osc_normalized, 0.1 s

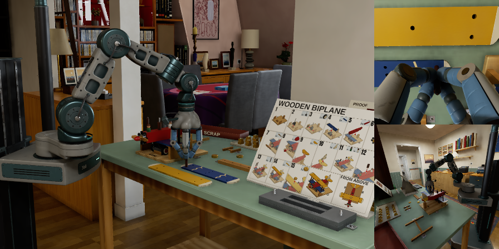R 515 117 58, 0 0 -100, -15 99 0, 7, tips 0 -12 158, 13 0 158, 0 14 158, -13 0 158. Base. Camera 850 -1364 470, -21 96 -20, 98 22 0

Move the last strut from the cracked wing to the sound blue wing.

[0.000, 0.000, 0.000, 0.000, 0.000, 0.000, 1.00, 0.000, 0.011, -0.003, -0.019, 0.000, -0.009, 0.000, -0.014, -0.008, 0.019, 0.000, -0.009, 0.000, 0.000, 0.000]
